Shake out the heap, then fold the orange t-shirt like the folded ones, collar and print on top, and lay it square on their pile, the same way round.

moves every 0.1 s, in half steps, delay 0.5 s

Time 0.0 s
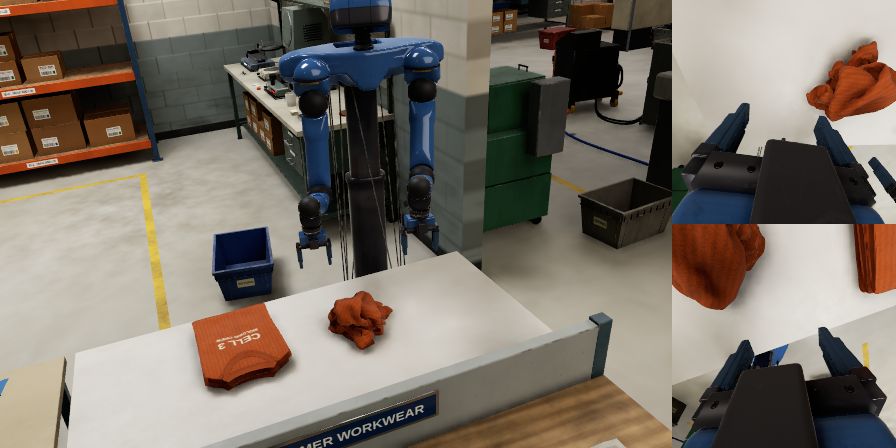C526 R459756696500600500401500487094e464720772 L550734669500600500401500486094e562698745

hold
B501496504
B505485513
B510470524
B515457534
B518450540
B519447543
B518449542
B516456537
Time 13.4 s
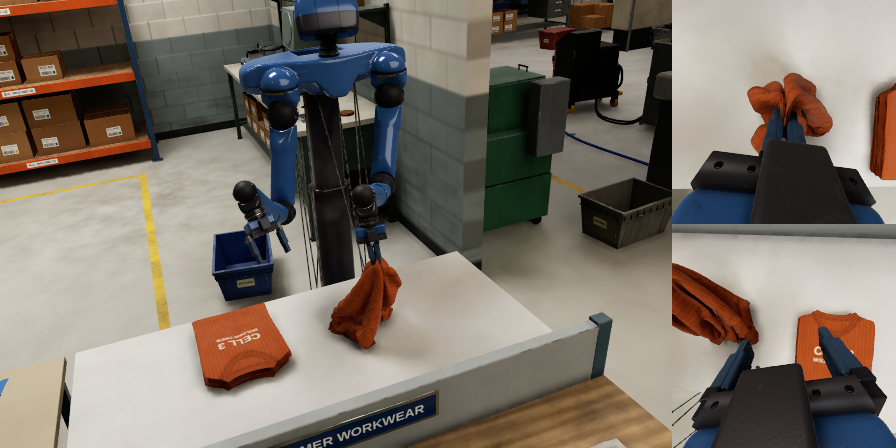C526 R432716645537580453421501439094e429718732 L514729649513593465402508484009e525702742

R503484497496500495500 L524416494483496496500
R502484495496500495500 L526416495483496496500
R502484495497498497500 L526414495483496496500
R503484497497498497500 L526416495483496496500
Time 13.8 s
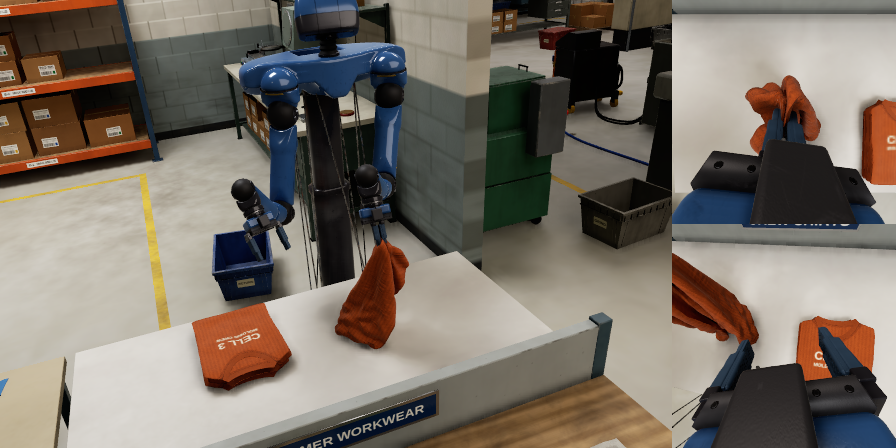C526 R432713644540578451422501438094e428717731 L520711647516588454402508481009e526701740

R503484497497498497500 L526414495481496497500
R502484495494498496500 L526414495481496497500
R502484495494498496500 L526412495483496496500
R503484497497498497500 L529414496484496498500
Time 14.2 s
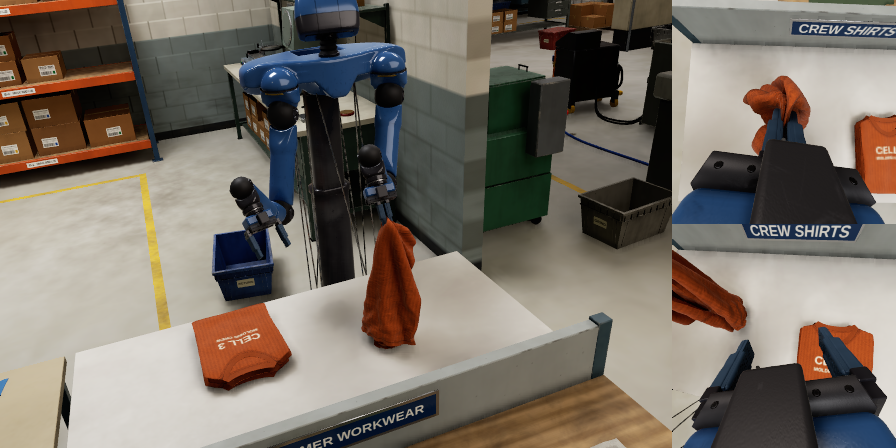C526 R433709642542575449422501437094e428717730 L525692646519581444403508478009e526698736

R503484497497498497500 L529412496484496498500
R503484497496498495500 L527412497483496496500
R503484497 L528412499483496496500
R502484495497500497500 L528412499481496497500
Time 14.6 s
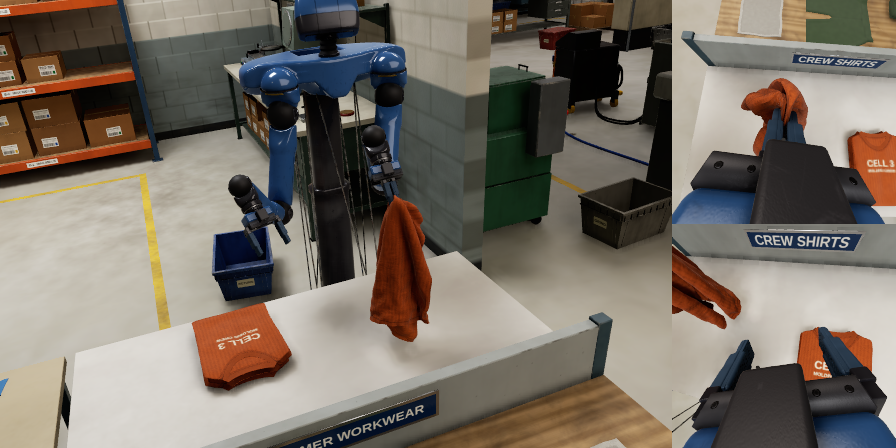C526 R433706641545572447423501436094e427716729 L531673644522572434404507475009e527693731

R503484497494498496500 L530410498481496497500
R503484497 L530410498483496496500
R502484495497498497500 L529410501483496496500
R502484495496498495500 L529410501481496497500
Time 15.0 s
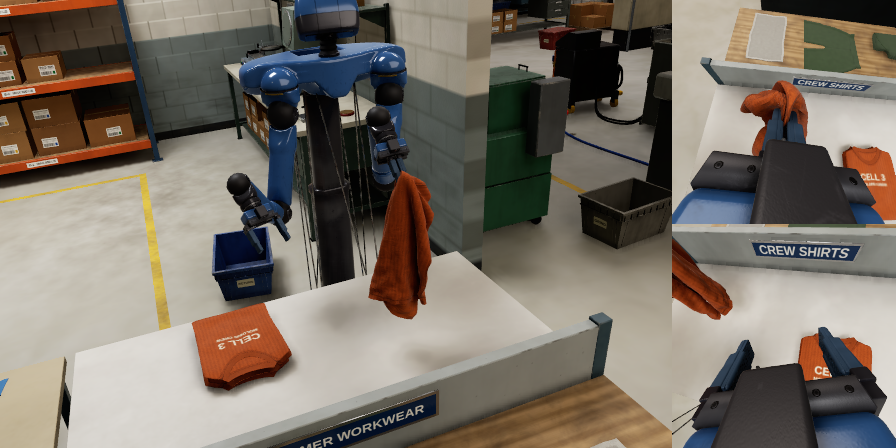C526 R434702640548569446424501435094e426716727 L538652643526562426404505471009e528686725

R503484497494498496500 L530410500481496497500
R503484497 L530410500481496497500
R503484497497498497500 L529408501481496497500
R503484497496498495500 L529410502483496496500
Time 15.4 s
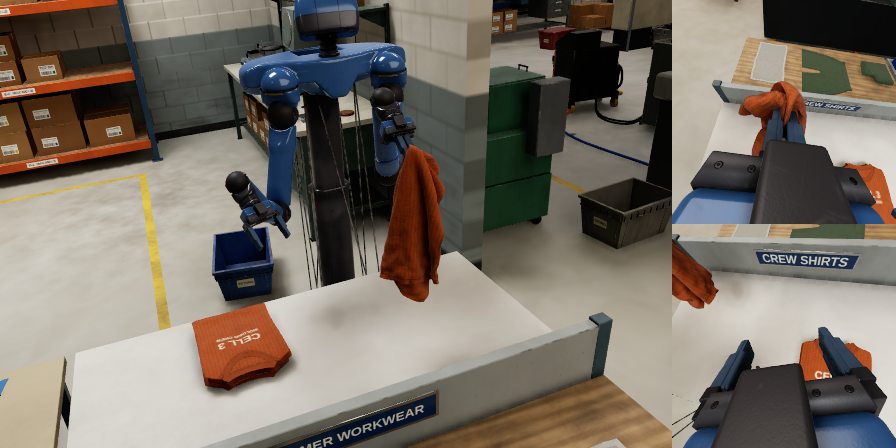C526 R434699639549567444425501434094e425715726 L544635643528553420405504469009e530677719

R501488497 L522436501488498499500
L509472500
L501494502497498499500
hold
